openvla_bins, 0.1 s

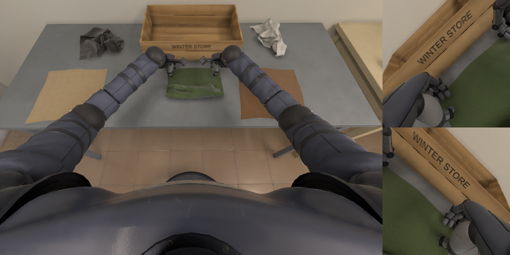R 118 -283 765, 0 37 93, -13 -92 36, 21, tips 16 32 123, 21 66 124, 4 69 124, -13 67 121, -28 69 110. L -99 -278 763, 1 37 93, -15 92 -36, 20, tips 16 -32 122, 21 -66 124, 4 -69 124, -13 -67 122, -28 -68 110. Base. Head 0 66. Camera 597, 0 -41 -91

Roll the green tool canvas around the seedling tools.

128 129 127 128 128 128 36 128 131 127 128 127 128 128 127 128 128 127 128 128 126 128 128 129 127 130 128 128 34 128 124 127 129 130 128 128 129 128 128 129 128 128 129 128 128 128 128 128 128
